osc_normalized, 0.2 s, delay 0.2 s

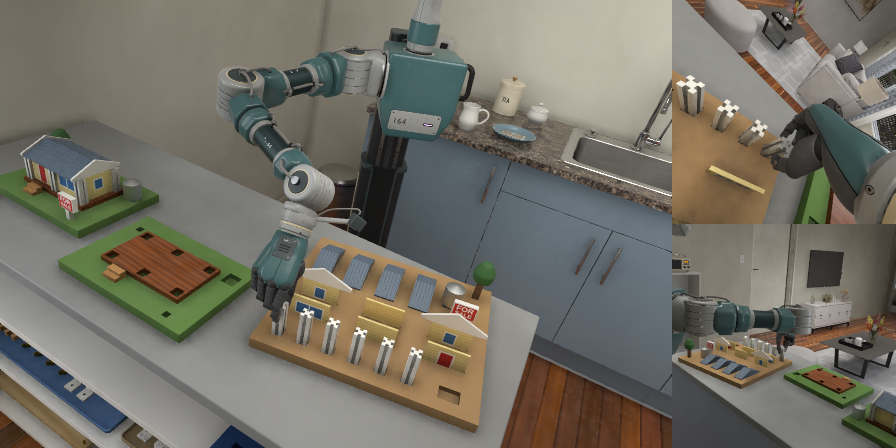R 670 -267 940, 0 -1 -100, 94 -33 1, 17, tips 15 24 124, 15 69 126, 7 43 74, -10 40 66, -21 39 60. Base. Camera 1323 -265 1538, -85 9 -53, 1 99 15

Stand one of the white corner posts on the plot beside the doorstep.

[0.000, 0.002, -0.001, 0.000, 0.000, 0.000, 0.88, -0.005, 0.021, 0.000, 0.000, -0.024, 0.000, 0.000, 0.000, 0.000, 0.000, 0.000, 0.000, 0.000, 0.000, 0.000, 0.000, 0.000, 0.000]
